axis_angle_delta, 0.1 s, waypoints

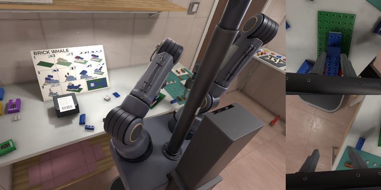R 230 -330 922, 0 0 -100, 90 43 0, 66. L 408 -191 865, 1 -1 -100, -90 -43 0, 34. Base. Camera -280 375 1551, 64 -44 -63, -47 -87 13

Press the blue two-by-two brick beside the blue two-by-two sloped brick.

right position: 0.0 0.1 0.0; rotation: -0.15 -0.05 -0.99 0.9
left position: 0.0 0.0 0.2; rotation: 0.19 -0.26 0.95 0.3
base: 0.0 0.0 0.0
